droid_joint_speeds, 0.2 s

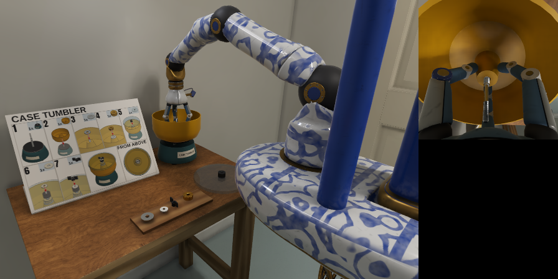R joints -3 60 -10 61 9 60 -160, 665 -21 151, 0 -1 -100, -90 44 0, 42, tips 0 -29 145, 25 14 146, -26 14 146. Torso joints 573. Base. Camera -223 613 510, 68 -63 -36, -67 -74 3

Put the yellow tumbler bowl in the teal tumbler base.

[0.00, -0.02, 0.00, -0.01, 0.00, 0.02, 0.00, 0.70, 0.000, 0.000, 0.000, 0.000, 0.000, 0.000, 0.000, 0.000, 0.000, 0.000, 0.000, 0.000, 0.00]
